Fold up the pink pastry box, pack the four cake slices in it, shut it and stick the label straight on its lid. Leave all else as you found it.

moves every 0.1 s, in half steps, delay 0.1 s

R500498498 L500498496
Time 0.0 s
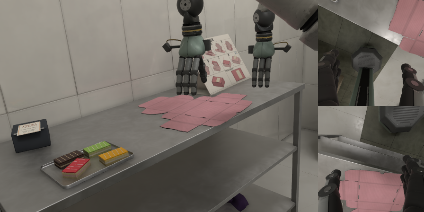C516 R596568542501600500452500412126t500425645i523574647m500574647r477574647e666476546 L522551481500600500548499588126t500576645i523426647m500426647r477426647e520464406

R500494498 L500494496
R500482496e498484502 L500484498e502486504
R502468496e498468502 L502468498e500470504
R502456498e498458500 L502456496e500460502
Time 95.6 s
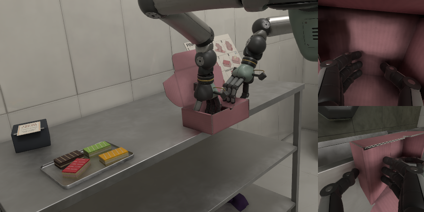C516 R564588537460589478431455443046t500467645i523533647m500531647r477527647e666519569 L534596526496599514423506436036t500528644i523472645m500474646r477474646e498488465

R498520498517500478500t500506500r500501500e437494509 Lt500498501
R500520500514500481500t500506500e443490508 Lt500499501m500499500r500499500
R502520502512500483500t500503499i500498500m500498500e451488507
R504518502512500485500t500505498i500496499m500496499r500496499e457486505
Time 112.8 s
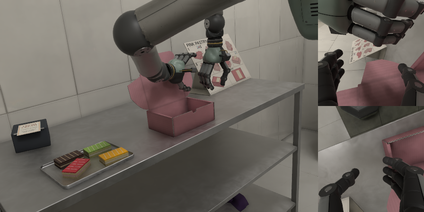C516 R554568549497600503410499456052t500465645i523534647m500534646r477534647e620467568 L520555551554521582489598483111t500566645i523437647m500437647r477437647e484505421

R594472523494490503500e601480531 L443498419t500492500i500511500m500511500r500511500e489480438
R595472519493488505500e610480526 L445498417500502502500t500493500i500511500m500511500r500511500e489472440
R597472515493486507500e613488517 L454498426492510515500t500494500i500511500m500511500r500511500
R597472515493486507500 L467496438480522536500t500493500i500511500m500511500r500511500
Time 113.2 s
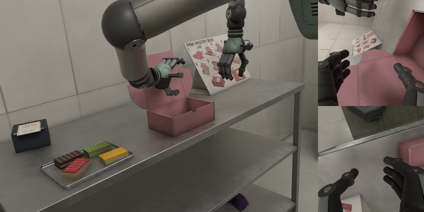C516 R574561553493600498414493449053t500464645i523535647m500535646r477534647e645463574 L508556534555525580484597481090t500557645i523450647m500450647r477450647e482498407

R595472517493486505500 L476492445475530547500t500492500i500511500m500512500r500512500
R597474517493486505500 L480492445472534551500t500491500i500511500m500512500r500512500
R595472515493488507500 L480494443470534551500t500491500i500505500m500505500r500505500
R593472512493488507500 L484494444470534551500t500490500i500505500m500505500r500505500
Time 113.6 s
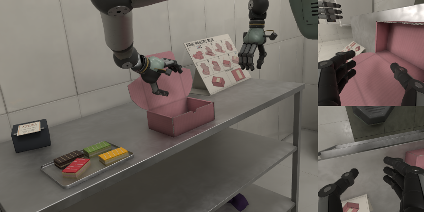C516 R595555556488599492421485441053t500464645i523535647m500535646r477534647e674463572 L502555521556560558445579472069t500549645i523461647m500462647r477462647e479479408

R569478510496490504500 L484494442470534553500t500490500i500504500
R530490503 L484494442470532553500t500490500
L484496444470534553500t500498500i500504500m500504500r500504500e509422547
L482498444470534553500t500488498i500508499m500508499r500508499e514424554
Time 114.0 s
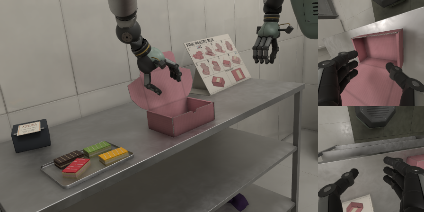C516 R604553558486598489424483438053t500464645i523535647m500535646r477534647e685464569 L499555508537588531414545476057t500540645i523465647m500465647r477465647e479463414

R500500498 L484496442470534551500t500498500i500500499m500501500r500501500
L487494440470534551500t500494499i500501500m500501500r500501500
L491494455477524540500t500501500i500496500m500496500r500496500e513470544
L496496479490512521500m500497500
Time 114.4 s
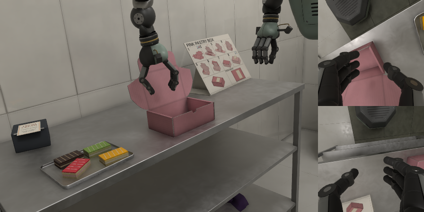C516 R604553558487599489424483438053t500464645i523535647m500535646r477534647e685464569 L495555496509599507401510491050t500535645i523467646m500468647r477467647e482452422

Li500498500
Lr500499500
hold
hold
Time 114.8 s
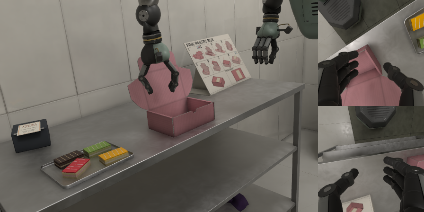C516 R603553558487599489424483438053t500464645i523535647m500535646r477534647e684464569 L495555496506600506401507492053t500536645i523465646m500465646r477465646e482452424

B501501500
B506508499
B515521496
B524533494
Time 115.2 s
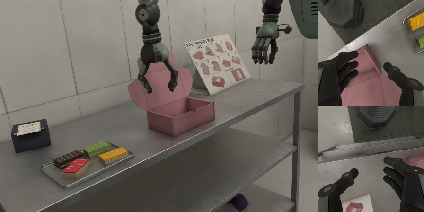C516 R601553558486598489423482438053t500464645i523535647m500535646r477534647e680464569 L492554496505600505400506493053t500536645i523465646m500465646r477465646e478452424

B529540493
L488506497 B530541494
B527537494
B520527495
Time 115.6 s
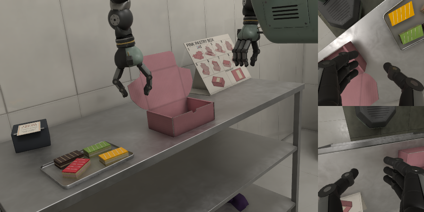C516 R578553556487599490422484440053t500464645i523535647m500535646r477534647e661464566 L468556497507600505400507495053t500536645i523465646m500465646r477465646e456452425

B510514497
hold
hold
hold
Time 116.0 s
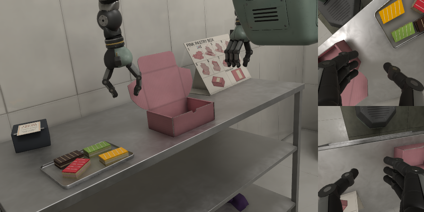C516 R577553556486599490422483440053t500464645i523535647m500535646r477534647e659464565 L467554497506600505400507496053t500536645i523465646m500465646r477465646e452452425

hold
hold
hold
hold
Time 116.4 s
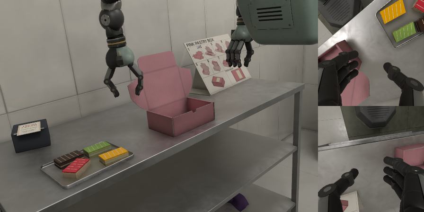C516 R576553556487599490422483440053t500464645i523535647m500535646r477534647e658464565 L466555497507600505400507495053t500536645i523465646m500465646r477465646e452452426

hold
hold
L499500494
L477510471500506502500
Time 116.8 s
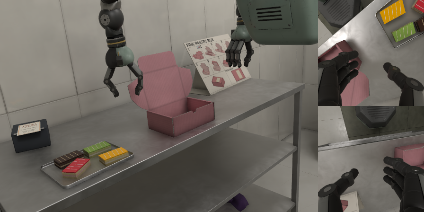C516 R577553556486599490422483440053t500464645i523535647m500535646r477534647e658464565 L466555497506600505400507495053t500536645i523465646m500465646r477465646e452452425

L454522447498512502500e487528458
L443534431498516502500e484538446
L444544427498516502500
L444546425498516504500e490540445
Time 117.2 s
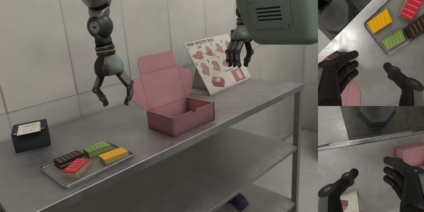C516 R576553556486599490422483440053t500464645i523535647m500535646r477534647e658464565 L454562484505600503400505506053t500536645i523465646m500465646r477465646e449458414

L446542428498516504500
L444540425500516504500e498536445
L444538425500516504500e500536444
L444540421498516504500
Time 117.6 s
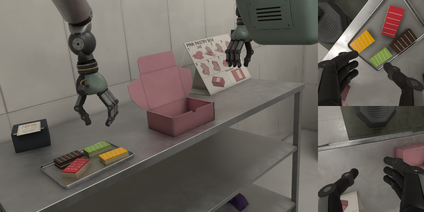C516 R577553556486599490422483440053t500464645i523535647m500535646r477534647e658464565 L442572467503600501402503518053t500536645i523465646m500465646r477465646e448467400

L444536425500514504500
L449536432500514504500e505530454
L456534441498512504500
L474522463498508504500
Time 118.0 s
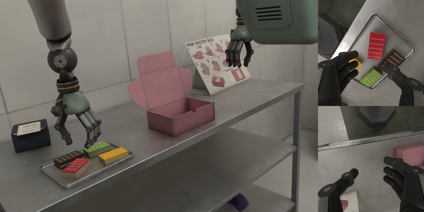C516 R576553556486599490422483440053t500464645i523535647m500535646r477534647e658464565 L430580452501600500404501528053t500536645i523465646m500465646r477465646e449472390

hold
hold
hold
hold
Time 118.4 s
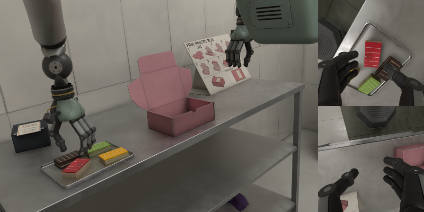C516 R576553556487599490422483440053t500464645i523535647m500535646r477534647e658464565 L429581451500600500405500530053t500536645i523465646m500465646r477465646e450473390

hold
L498520500
L494542499
L494548499500502500500
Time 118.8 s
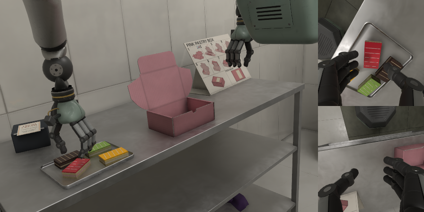C516 R577553556486599490422483440053t500464645i523535647m500535646r477534647e658464565 L428586451500600500405500530053t500536645i523465646m500465646r477465646e449474392

L494542499e498524516
L498534498e499526510
L500526496e499516510
L502522498
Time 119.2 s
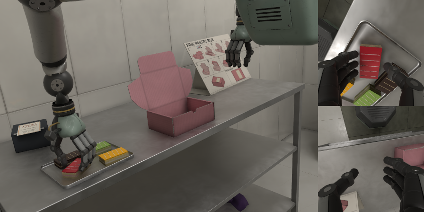C516 R576553556486599490422483440053t500464645i523535647m500535646r477534647e658464565 L427594451500600500405500531053t500536645i523465646m500465646r477465646e449479394

L502520498
L502512498
hold
Lt500497500i500503500m500503500r500503500
Lt500495500i500505500m500505500r500505500
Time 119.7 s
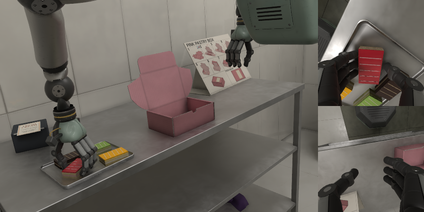C516 R577553556486599490422483440053t500464645i523535647m500535646r477534647e658464565 L427596451500600500405500530053t500536645i523465646m500465646r477465646e449480395

hold
Lt500495500i500505500m500505500r500505500
Lt500495500i500505500m500505500r500504500
Lt500495500r500504500
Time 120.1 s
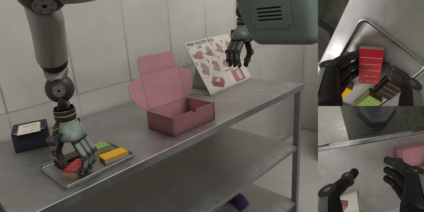C516 R577553556486599490422483440053t500464645i523535647m500535646r477534647e658464565 L427596451500600500405500530045t500532645i523471646m500470646r477470646e449480395

Lt500499500i500501500m500500501r500500501
Lt500498500i500501500m500501500r500501500
Lt500498500
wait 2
L502492498
L502478498
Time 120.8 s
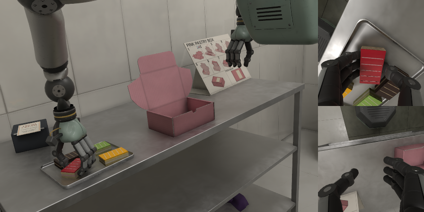C516 R576553556487599490422483440053t500464645i523535647m500535646r477534647e658464565 L427595451500600500405500531041t500530645i523472646m500471646r477471646e449479395

L504458502t500498500i500501500m500501500r500501500
L508442505500502500500
L524442519500506500500
L540450535500508500500t500498500i500501500m500501500r500502500
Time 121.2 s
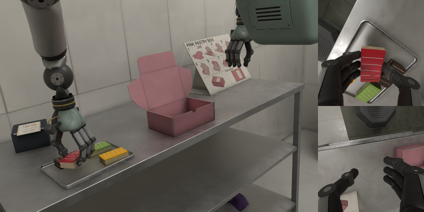C516 R576553556487599490422483440053t500464645i523535647m500535646r477534647e658464565 L430585453500600500405500532039t500529645i523473646m500472646r477471646e449476392

L555460552500510500500
L568468562500512500500i500502500m500502500
L571472566500514500500e492484555
L573474565500514500500t500498499r500501500e495486564
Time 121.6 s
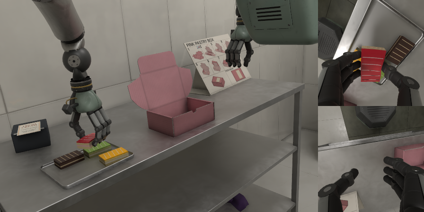C516 R576553556487599490422483440053t500464645i523535647m500535646r477534647e658464565 L443578466499600500409499541038t500528645i523474647m500473646r477473646e448473400

L573476565500512500500e496488568
L573478563500512500500m500501500r500501500
L573478565500514498500i500501500
L573482565500514498500
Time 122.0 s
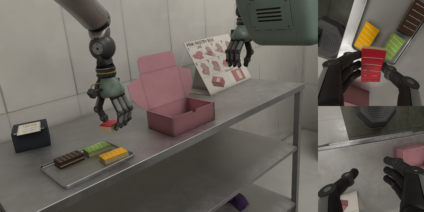C516 R577553556486599490422483440053t500464645i523535647m500535646r477534647e658464565 L459573480500600500413500550036t500527644i523474647m500473647r477473646e447471414

L575484567500512500500r500501500
L573484565500512500500e516490588
L573484565500514500500
L573486565500514500500
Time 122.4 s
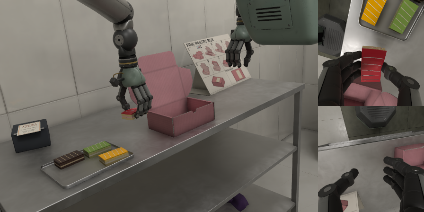C516 R577553556486599490422483440053t500464645i523535647m500535646r477534647e658464565 L475570496500600500419500558036t500527644i523474647m500474647r477473646e450469433

L575490563500512498500e532488588
L573492565502512498500e540476589
L573494565502512500500e545486588
L573496565500512500500e547502584
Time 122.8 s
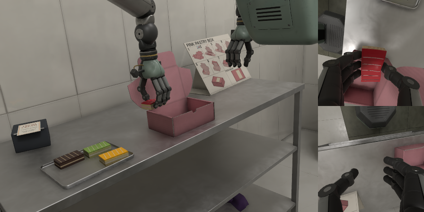C516 R577553556486599490422483440053t500464645i523535647m500535646r477534647e658464565 L492569510500600500425500566036t500527644i523474647m500474647r477473646e458466452

L573502565500514500500m500501500e553504582
L573506565502514500500
L570510562502512500500
L568516560502512500500
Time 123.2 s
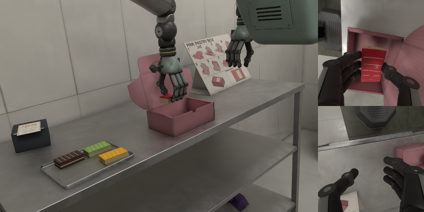C516 R577553556486599490422483440053t500464645i523535647m500535646r477534647e658464565 L508570525500600500431500573036t500527644i523474647m500474647r477473646e470468469

L562522557502512500500i500501500
L553524548500510500500
L531514528500506500500
hold
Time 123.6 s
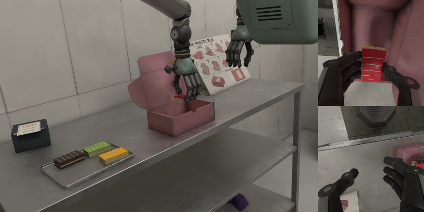C516 R577553556486599490422483440053t500464645i523535647m500535646r477534647e658464565 L519575536500600499437500578036t500527644i523475647m500474647r477473646e482472480

L498498496
hold
Lt500499500
hold
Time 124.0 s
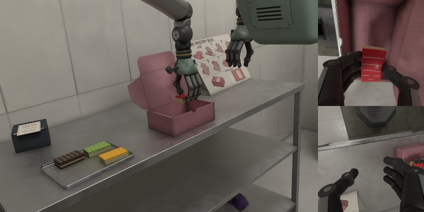C516 R577553556486599490422483440053t500464645i523535647m500535646r477534647e658464565 L519575535500600500437500578036t500527644i523475647m500474647r477473646e482472479

L498498498
hold
L496498496
hold
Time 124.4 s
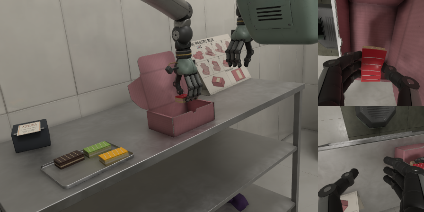C516 R577553556486599490422483440053t500464645i523535647m500535646r477534647e658464565 L519575535500600500437500578036t500527644i523475647m500474647r477473646e482472479

hold
hold
L500528496
L500558496
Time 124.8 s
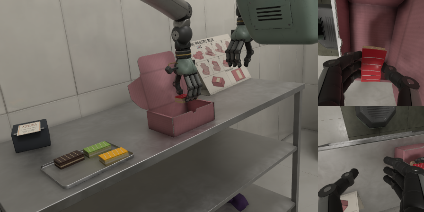C516 R577553556486599490422483440053t500464645i523535647m500535646r477534647e658464565 L519577535500600500437500577036t500527644i523475647m500474647r477473646e482473480

L500570498
L500566498
L500550496t500500501
L498534496
